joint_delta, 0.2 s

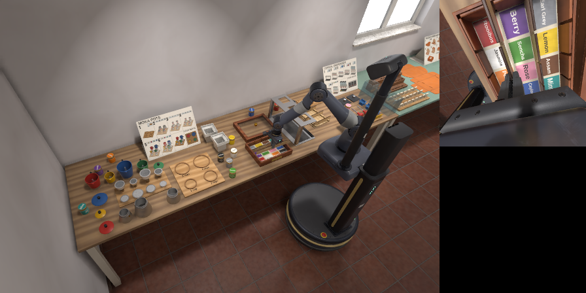R joints -50 59 82 1 37 139, 375 378 91, 1 3 -100, 100 1 1, 5. Torso joints 589. Base. Camera -680 1373 1510, 62 -32 -72, -45 -89 1

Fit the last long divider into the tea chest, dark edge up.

R503505495508502491495 B500500500
